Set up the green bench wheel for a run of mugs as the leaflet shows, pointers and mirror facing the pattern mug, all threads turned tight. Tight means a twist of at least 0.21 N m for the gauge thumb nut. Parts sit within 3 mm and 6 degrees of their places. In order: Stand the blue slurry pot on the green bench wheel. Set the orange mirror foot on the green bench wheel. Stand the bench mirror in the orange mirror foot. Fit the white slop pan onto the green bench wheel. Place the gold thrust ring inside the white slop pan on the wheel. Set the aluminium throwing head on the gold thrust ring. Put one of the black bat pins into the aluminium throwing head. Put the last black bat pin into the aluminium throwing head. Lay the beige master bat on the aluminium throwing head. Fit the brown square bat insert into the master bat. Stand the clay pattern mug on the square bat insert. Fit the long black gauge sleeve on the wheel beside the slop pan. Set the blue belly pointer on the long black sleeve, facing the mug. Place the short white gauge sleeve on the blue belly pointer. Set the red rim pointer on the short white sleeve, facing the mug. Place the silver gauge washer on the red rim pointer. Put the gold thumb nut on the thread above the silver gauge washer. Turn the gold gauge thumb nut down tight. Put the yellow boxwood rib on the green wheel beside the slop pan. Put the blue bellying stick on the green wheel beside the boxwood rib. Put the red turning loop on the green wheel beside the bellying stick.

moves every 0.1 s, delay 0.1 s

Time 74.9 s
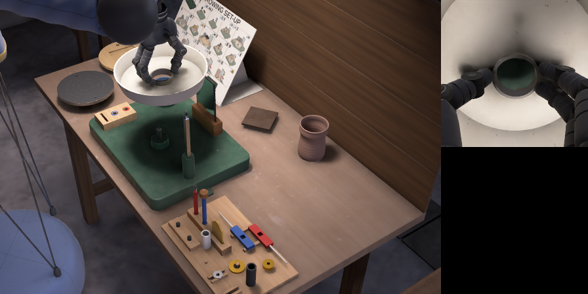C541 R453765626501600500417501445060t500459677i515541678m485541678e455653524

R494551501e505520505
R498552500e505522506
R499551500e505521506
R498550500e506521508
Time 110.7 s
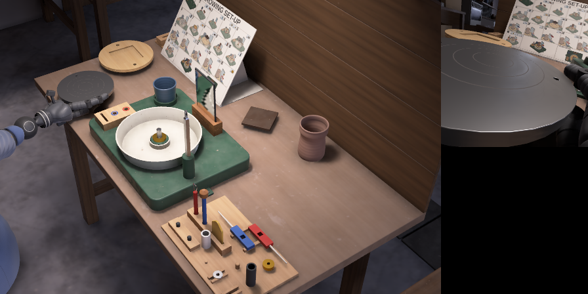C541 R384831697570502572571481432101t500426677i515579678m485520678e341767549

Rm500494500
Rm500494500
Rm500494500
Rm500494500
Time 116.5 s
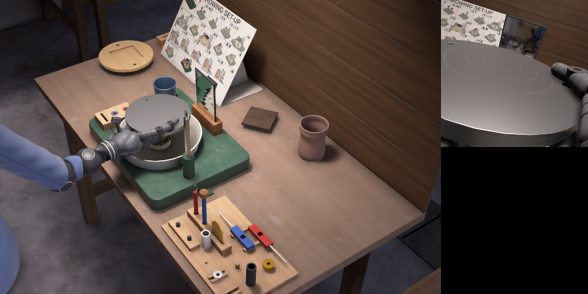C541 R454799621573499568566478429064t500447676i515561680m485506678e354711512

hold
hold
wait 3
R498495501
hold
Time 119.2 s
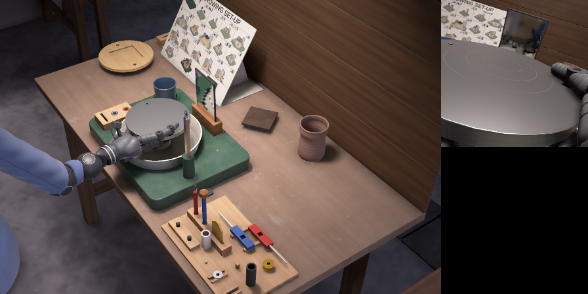C541 R454803621573499568566477429064t500447676i515561680m485506678e354714513

R498502500499500502500
R498501500499500502500
R499499500499500502500
R498500501499500502500
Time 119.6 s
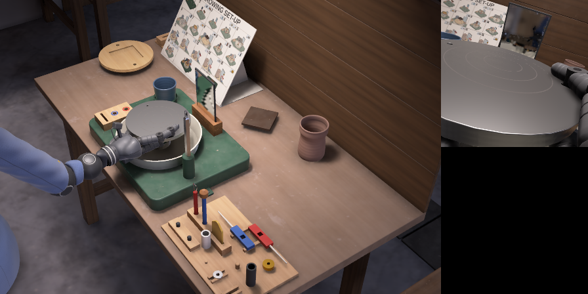C541 R454806621573502568567477429064t500447676i515560680m485506678e354713513

hold
R498498500500500501500
hold
hold
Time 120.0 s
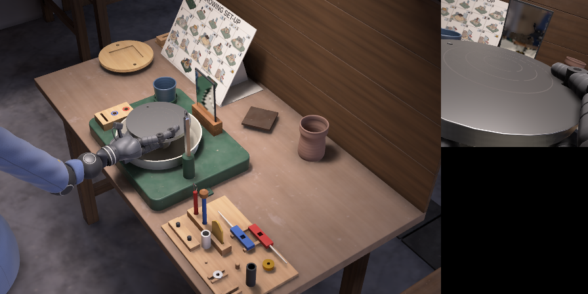C541 R454807621573504568567477429064t500447676i515560680m485506678e354713513

hold
R498498500500500500500t500511500m500487494
Rt500499500i500500501m500499500
Rt500499500i500502500m500501500
Rt500498500i500504500m500503500
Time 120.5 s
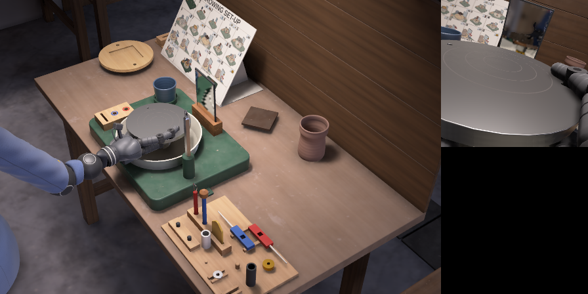C541 R454807621573504568567477430066t500445677i515561680m485507679e354713513

Rt500497500i500505500m500504499
Rt500492500i500509500m500512499
Rt500481499i500518499m500529499
Rt500476499i500526497m500553497
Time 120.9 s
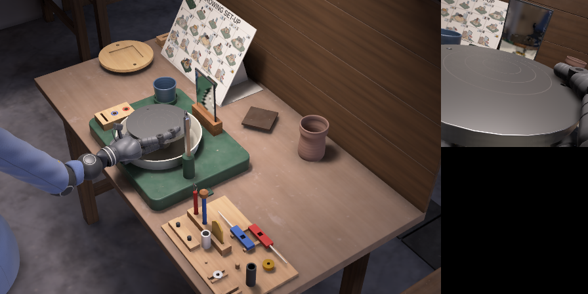C541 R454807621573503568567478429077t500440677i515568680m485511677e354714514

Rt500471498i500535489m500571493
Rt500469494i500533485m500582486
Rt500484497i500528483m500567483
Rt500496500i500508494m500546483
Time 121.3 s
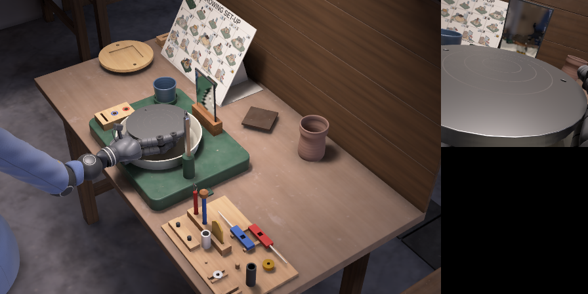C541 R454807621573503568567479429152t500404673i515605670m485587674e354714513

Rt500505503i500495502m500503501
R498498501t500506504i500488508m500483511
Rt500507503i500489507m500477513
Ri500491506m500480510
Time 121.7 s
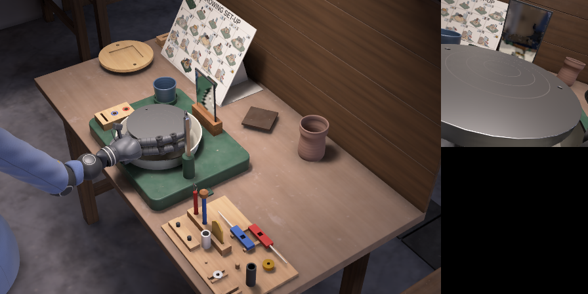C541 R454807621573503568567477429152t500407676i515605669m485602670e354714514

Ri500492505
Rt500501501i500492505
Rt500496499i500498502m500496502
Rt500502500i500491503
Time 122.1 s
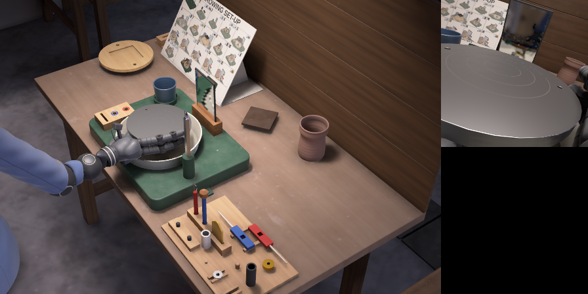C541 R454807621573503568567477429152t500410677i515595676m485589677e354714513

Rt500501499i500494502
Rt500503500m500497501
Rt500501500i500495501
Rt500507503i500492503m500491503
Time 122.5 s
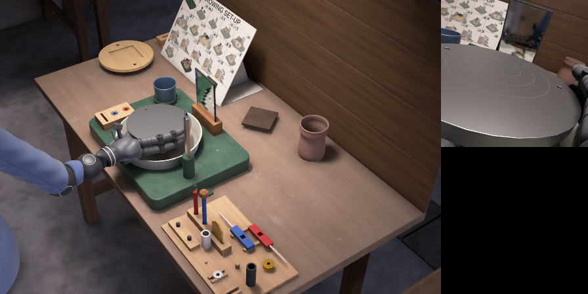C541 R454807621573503568567477429152t500412677i515589678m485589677e354714513

Rt500513504i500488504m500486504
hold
R498498501t500504501i500498501m500492503
R496498500t500482492i500518493m500510496
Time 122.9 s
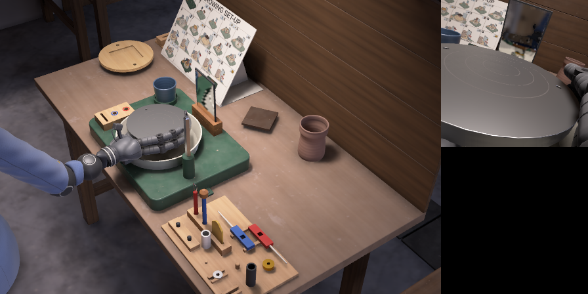C541 R454807620573503568567477429136t500423680i515578681m485586678e354714513

R494497499499500502500t500464482i500531486m500524489
R493497498t500464479i500536480m500531482
R494497498499500502500t500471480i500526484m500525484
R494498498t500482485m500513491
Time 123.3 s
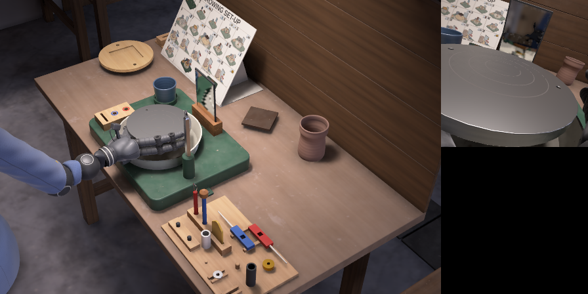C541 R452806620573504568567477429152t500386660i515613664m485614663e353712512

R495498498t500488489
R494498499500500502500t500493492
R494496500501500502500t500496494
R494496500501500502500t500496495
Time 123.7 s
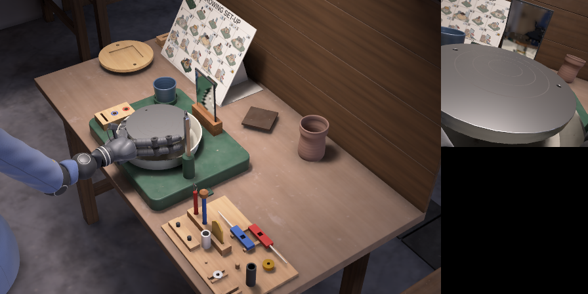C541 R450806619573506568567478429152t500379654i515618660m485619660e353710511

R494496500t500495495
R493496500501500502500t500496497
R493496500t500500501
R494496500502500502500t500501502
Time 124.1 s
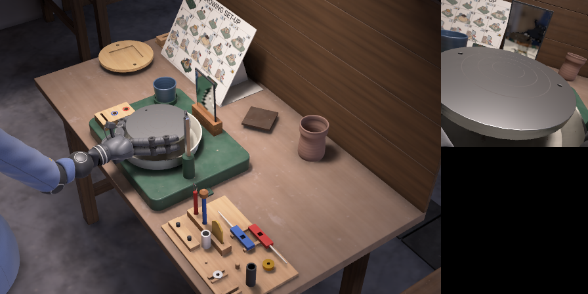C541 R447805619573507568568481429152t500379654i515619660m485619660e352708510

R495496501503500503500
R495495501503500503500t500502502
R495494501502500503500
R495494500502500503500
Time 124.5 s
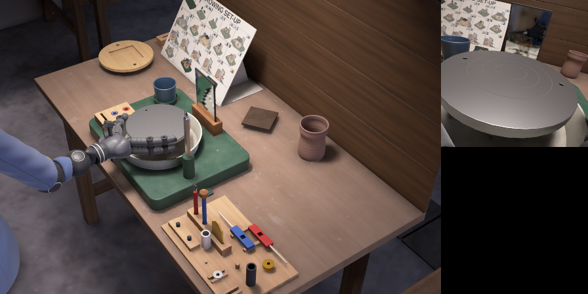C541 R446804619573507568568487428152t500381656i515619660m485619660e352707509

hold
R498497500
R499491501501500500500
R499479501
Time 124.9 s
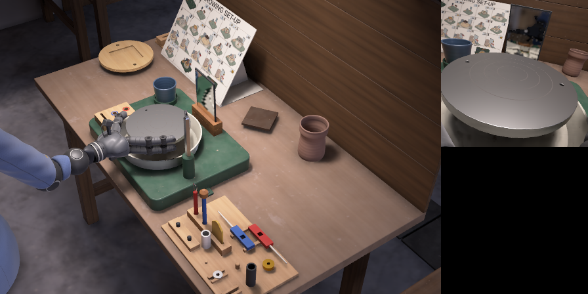C541 R446801619573507568569490428152t500381656i515619660m485619660e352705509

R498468501
R498461500
R499461500
R499466500
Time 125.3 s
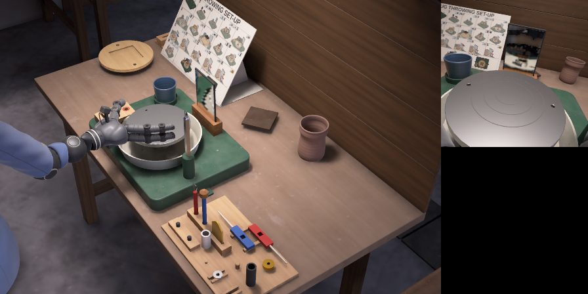C541 R445786619573507568568490428152t500381656i515619660m485619660e352693505

R499476500
hold
R499496500
hold
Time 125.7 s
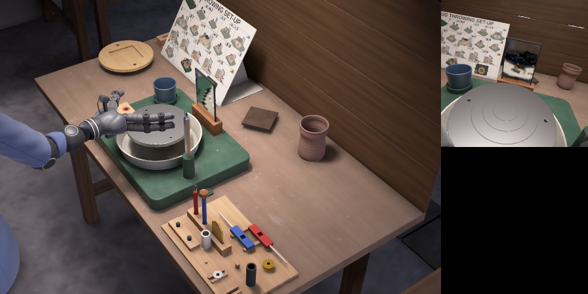C541 R445782619573507568568490428152t500381656i515619660m485619660e351689503

hold
Rt500501501i500499501m500499501
Rt500507507i500492506m500492506
Rt500518514i500482512m500482512
Rt500523517i500478514m500478514
Rt500523515i500478513m500478513
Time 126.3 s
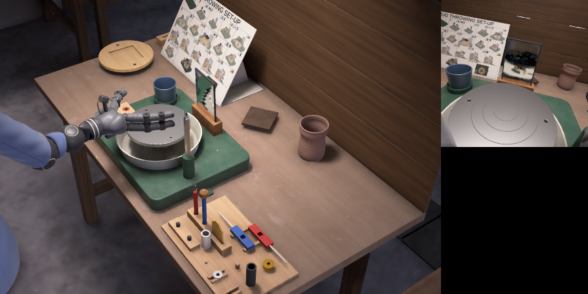C541 R445782619573507568569490428152t500395668i515605670m485605670e351689503

Rt500514508i500486508m500486508
Rt500506503
hold
Rt500499500
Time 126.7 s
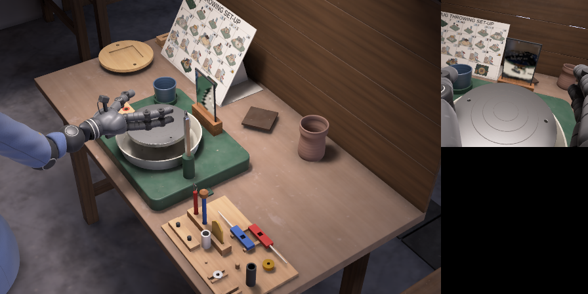C541 R445782619573507568569490428152t500409676i515591678m485591678e351689503

R500497502497498499500t500508500i500491500m500491500
R503495505493495499500t500512500i500488500m500488500
R506492508490493498500t500512500i500489500m500488500
R508490511487491498500t500509500i500490500m500489500
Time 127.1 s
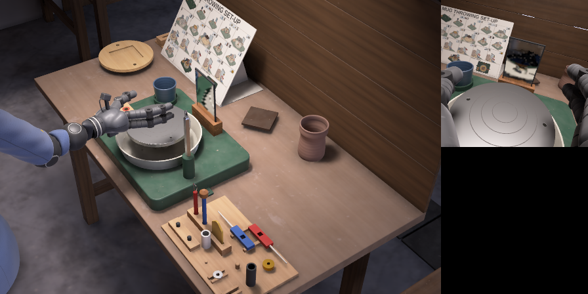C541 R447781621569512572572482433137t500419677i515579678m485579678e351685503

R509489511485489498500t500507500i500489500m500489500
R509488511485488497500t500506500i500489500m500489500
R508489511485487497500t500506500i500489500m500489500
R508489511486487497500t500506500i500489500m500489500
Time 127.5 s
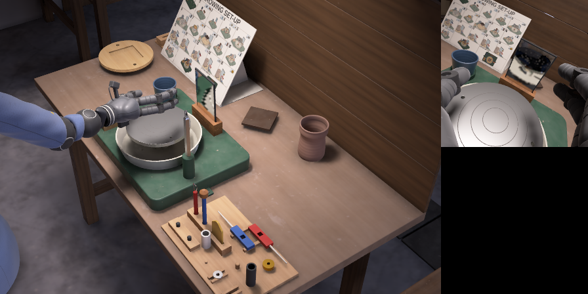C541 R451777627555527579582464455115t500428677i515566678m485565678e351677502

R508490511486487497500t500507500i500489500m500489500
R509490510486487497500t500508500i500489500m500489500
R509489510486487496500t500509500i500489500m500488500
R508489511487487496500t500509500i500489499m500488498
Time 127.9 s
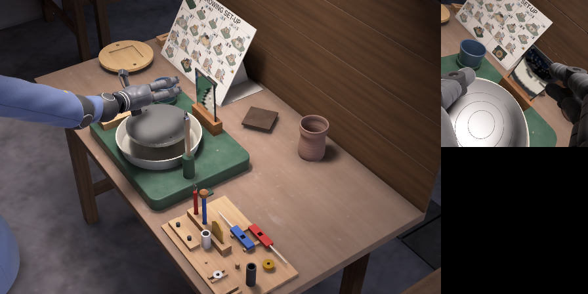C541 R455774631542540582585452479092t500438677i515553678m485552678e352674502

R508490512488486496500t500509500i500489494m500488493
R508490511488486496500t500509500i500488489m500488487
R508490511487486496500t500509500i500487483m500488484
R508490511488486496500t500509498i500489487m500489488
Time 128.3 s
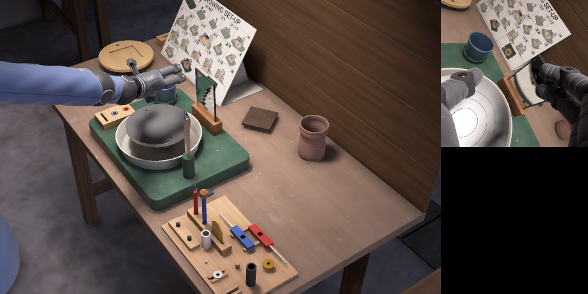C541 R459771635530550581584446503068t500447677i515538668m485537666e355677504

R507490512488486495500t500511490i500490492m500490494
R508490511488486495500t500512486i500490498m500490499e518514517
R508490512488486495500t500512484i500494499m500495499
R508490513488486495500t500511490i500495500m500495500
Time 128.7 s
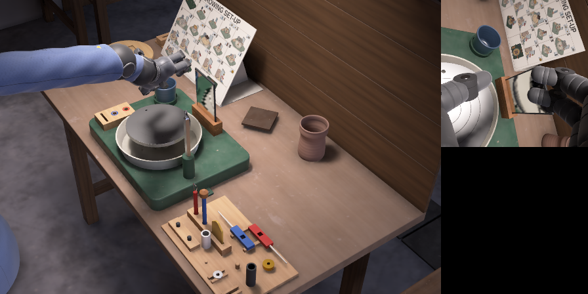C541 R463768641516563576575442532040t500464662i515526660m485526660e361682510

R508491512488486495500t500509495i500495500m500496500
R508491512488486495500t500507499m500496500
R507491512488486495500t500505500
R507490513487485495500t500506500
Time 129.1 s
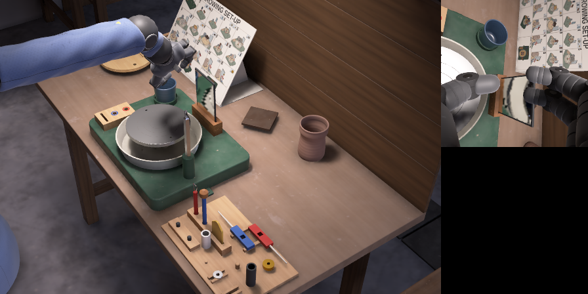C541 R466765645507574567561444556027t500472659i515522660m485522660e371687521

R507490513487486495500t500503499i500499499
R507491514487486495500t500505498i500498499m500498499
R508491513487486495500t500500499i500499500m500499500
R508491513487486496500t500502499i500498499m500498499
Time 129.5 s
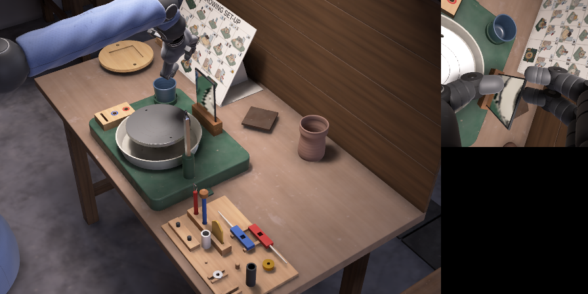C541 R470762650500584554543452576022t500476657i515521660m485521660e382688536

R508491514487487496500t500501501i500501500m500501500
R507491514486487495500
R507491513487488495500i500501501
R506492513488490496500e521488539
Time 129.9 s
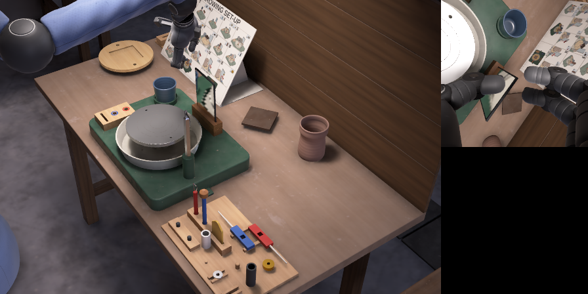C541 R473759654497592540527462589022t500477658i515521659m485521660e392685552

R505494511489491496500e519482535
R506493511489491496500e517474534
R506492511489492497500e516467535
R506492512488492497500e516466539
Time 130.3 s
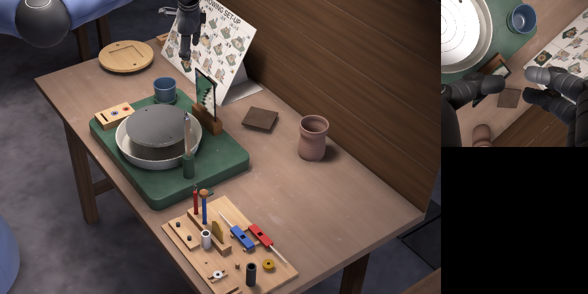C541 R476757659497597523511478597022t500477658i515521660m485522660e399674565

R506492513487492497500
R507491514486491496500
R507491513487492496500e511459548
R506491511489494497500e508464544
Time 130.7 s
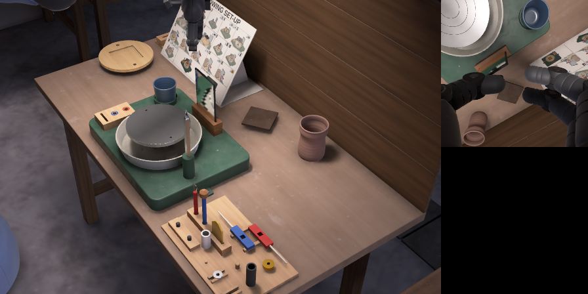C541 R480754663499600506500494600022t500477658i515521660m485522660e404658583

R503492507492496498500e505482532
Re503495518
hold
hold
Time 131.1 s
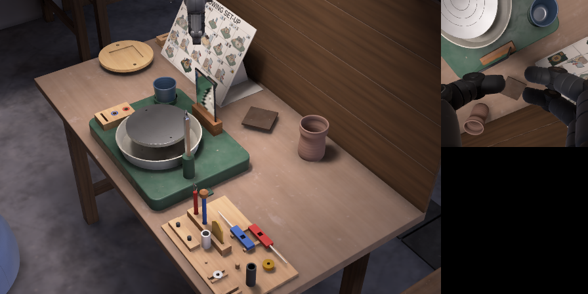C541 R481753665500600500496500600022t500477658i515521660m485522660e404652590

hold
hold
hold
R498499502
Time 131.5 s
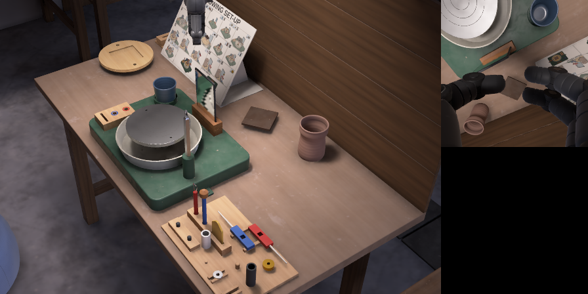C541 R481753665500600499496501600022t500477658i515521660m485522660e405652590

hold
hold
R498498500
B502499500
B509494500
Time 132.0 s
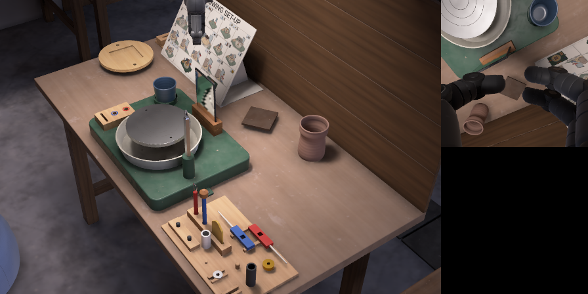C541 R481753665500600499496501600022t500477658i515521660m485522660e405653590

B518488500
B526482501
B533478501
B538475501
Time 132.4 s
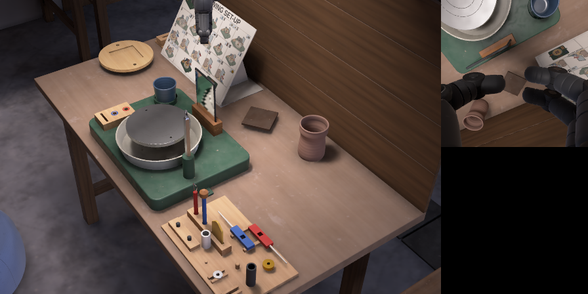C541 R494753666500600500496500600022t500477658i515521660m485522660e418653591

B541473501
B542472501
B541473501
B537475501
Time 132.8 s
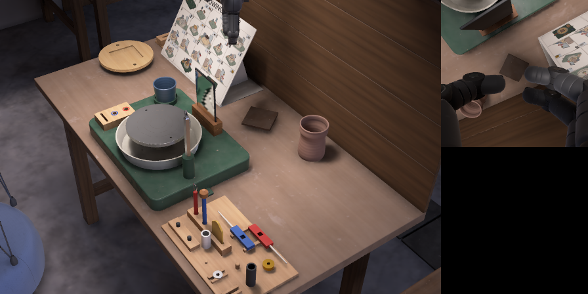C541 R513753667500600499496501600022t500477658i515521660m485522660e439653591

B532478501
B526482501
B518488501
B509494500
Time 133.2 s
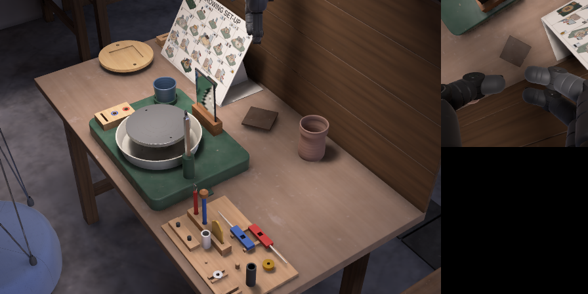C541 R528753667500600499495501600022t500477658i515521660m485522660e453652591

hold
R496496500
hold
hold
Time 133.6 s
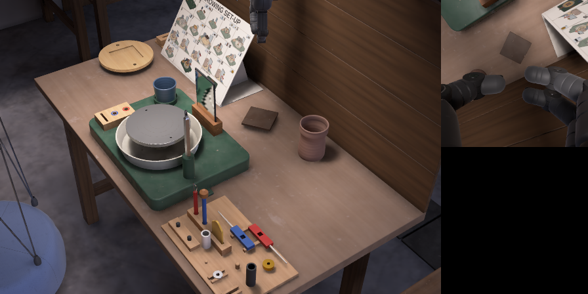C541 R529752667501600500495501600022t500477658i515521660m485522660e454652591

R487505495500498500500e498495492
R471508490500496500500e494490476
R458510485500494500500e492495467
R452512483500493500500e491504463
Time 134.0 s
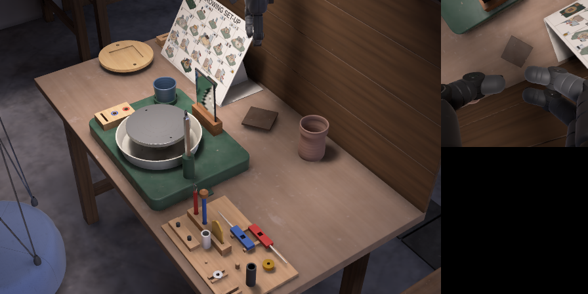C541 R522756665501600499491501600022t500477658i515521660m485522660e451649582

R450514483500493500500e491509464
R450515484500493501500e490510465
R451516484501493501500e489510466
R451516483500493501500
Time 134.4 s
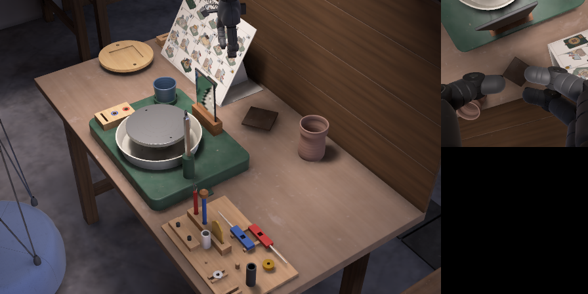C541 R498763656502600500480501598022t500477658i515521660m485522660e447652565

R451515480500493501500
R453516478500493501500
R457517472500492501500e484510465
R462518468500492501500e482510464
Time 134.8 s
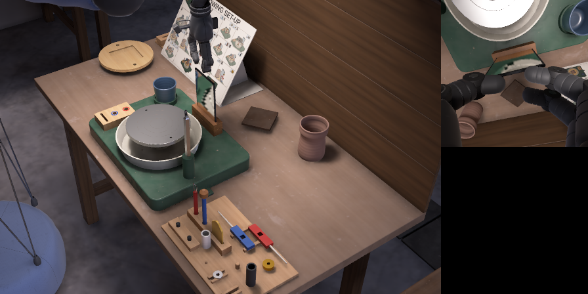C541 R481770648502600499470501596022t500477658i515521660m485522660e440656550

R468519464500493501500e480513462
R471520460500493501500e478514463
R475519458500493501500e475511460
R477520457500493501500
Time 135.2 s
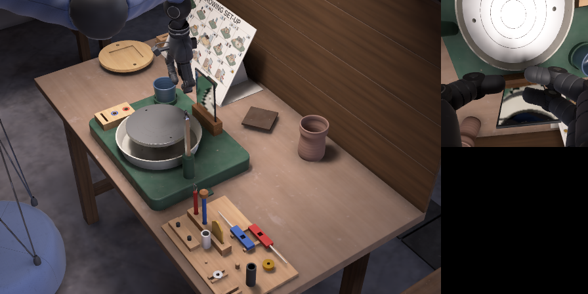C541 R468779631501600499460501592022t500477658i515521660m485522660e431661534

R477519456500493501500
R477519456500493500500
R477519456500493500500
R478519457500493500500
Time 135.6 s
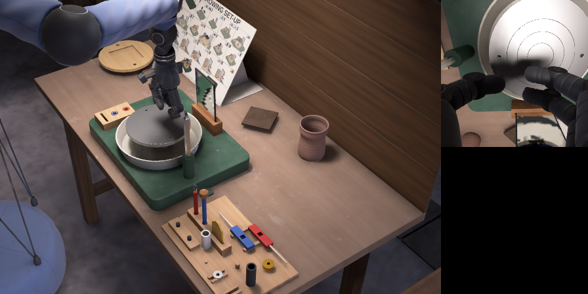C541 R457789610501600500449501586022t500477658i515521660m485522660e418667518

R478520457500493500500
R478520457500493500500
R477519456500493500500
R479519456500493500500
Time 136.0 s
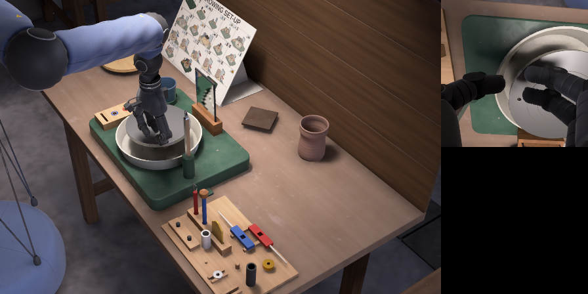C541 R448799591500600500440500580022t500477658i515521660m485522660e402670504

R485520455500493500500e463506475
R494521454500492500500e466508478
R506520456500492499500
R518520458500492499500
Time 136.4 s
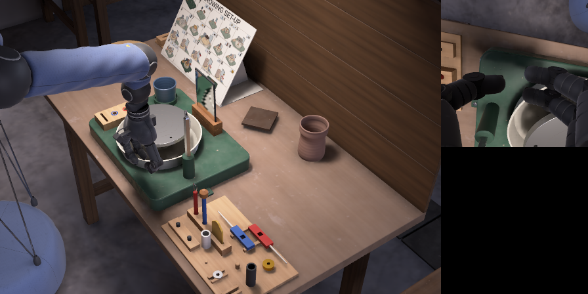C541 R446808571500600500431500572022t500477658i515521660m485522660e389673494

R527518461500492500500
R534516465500493500500
R537514467499493499500
R536514468499493499500
